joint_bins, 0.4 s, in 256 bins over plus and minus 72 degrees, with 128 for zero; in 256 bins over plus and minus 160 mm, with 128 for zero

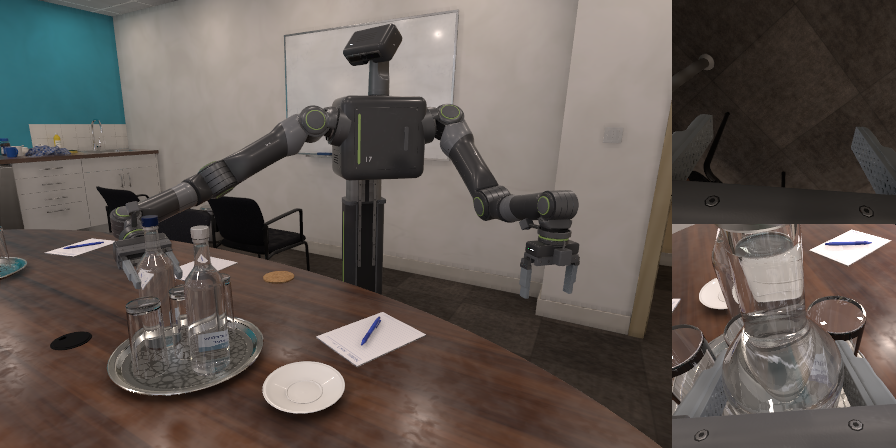R joints 17 61 36 129 -68 85, 539 -649 166, 80 44 -40, 48 -87 0, 74. L joints 45 9 60 11 -104 6, 641 234 92, 0 0 -100, 0 100 0, 110. Torso joints 704. Camera 1416 -462 481, -95 22 -24, 22 97 0

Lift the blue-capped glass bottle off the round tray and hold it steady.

127 128 128 129 128 128 149 127 128 128 128 129 128 255 155
